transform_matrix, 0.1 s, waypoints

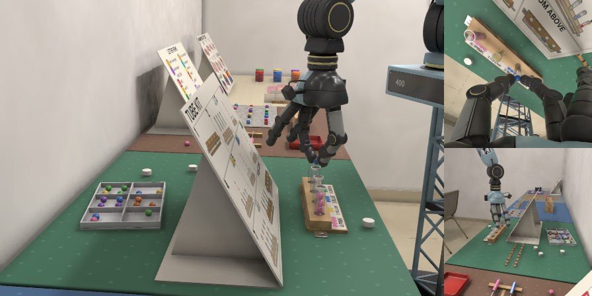R 533 157 108, -1 0 -100, 26 -97 0, 8, tips 0 -17 176, 30 116 164, 0 14 178, -30 116 164. Base. Camera 1054 1055 402, -31 -91 -27, -95 32 1
matrix: 0.966 0.258 -0.010 0.533 0.258 -0.966 -0.001 0.157 -0.010 -0.002 -1.000 0.108; gripper: 0.008; thumb: 0.000 -0.017 0.176; index: 0.030 0.116 0.164; middle: 0.000 0.014 0.178; ring: -0.030 0.116 0.164
base: 0.000 0.000 0.000

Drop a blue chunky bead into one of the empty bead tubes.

matrix: 0.967 0.255 -0.007 0.535 0.255 -0.967 0.004 0.157 -0.006 -0.006 -1.000 0.102; gripper: 0.000; thumb: 0.000 -0.016 0.176; middle: 0.000 0.012 0.178; ring: -0.030 0.118 0.163
